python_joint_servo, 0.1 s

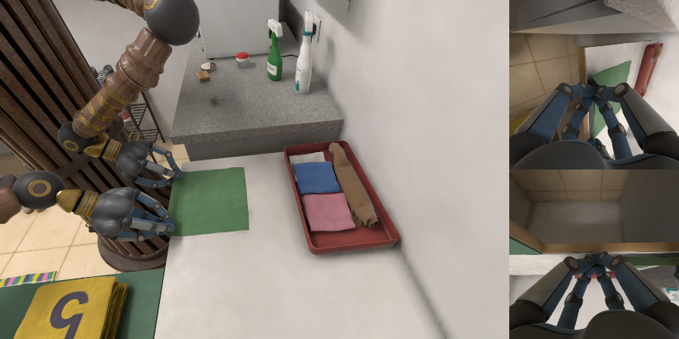R joints 89 76 -140 144 1 -47 18, 464 -230 845, 62 31 -72, 16 85 50, 0, tips 0 -8 180, 13 -1 182, -1 11 181, -13 4 182. L joints -24 89 -133 122 63 -103 46, 384 -57 845, 67 31 -67, 13 85 52, 2, tips 0 10 177, 11 -2 177, 1 -12 177, -11 1 178. Torso joints 343. Base. Camera 834 -444 1419, -26 62 -74, 94 33 -5
right.servo_j([1.550, 1.330, -2.445, 2.510, 0.011, -0.829, 0.317])
right.gripper.move(0.000)
right.move_thumb(0.000, -0.008, 0.180)
right.move_index(0.013, -0.001, 0.182)
right.move_middle(-0.001, 0.011, 0.181)
right.move_ring(-0.013, 0.004, 0.182)
left.servo_j([-0.420, 1.556, -2.319, 2.133, 1.091, -1.800, 0.795])
left.gripper.move(0.002)
left.move_thumb(0.000, 0.010, 0.177)
left.move_index(0.011, -0.002, 0.177)
left.move_middle(0.001, -0.012, 0.177)
left.move_ring(-0.011, 0.001, 0.178)
torso.move(0.343)
base.move(0.000, 0.000, 0.000)

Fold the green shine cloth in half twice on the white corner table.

right.servo_j([1.501, 1.354, -2.402, 2.536, 0.071, -0.893, 0.332])
right.move_thumb(0.000, 0.013, 0.168)
right.move_index(-0.019, 0.000, 0.161)
right.move_middle(0.000, -0.019, 0.161)
right.move_ring(0.019, 0.000, 0.161)
left.servo_j([-0.345, 1.600, -2.285, 2.183, 1.090, -1.739, 0.743])
left.gripper.move(0.000)
left.move_thumb(0.000, -0.007, 0.166)
left.move_index(-0.013, 0.000, 0.160)
left.move_middle(0.000, 0.013, 0.160)
left.move_ring(0.016, 0.000, 0.159)
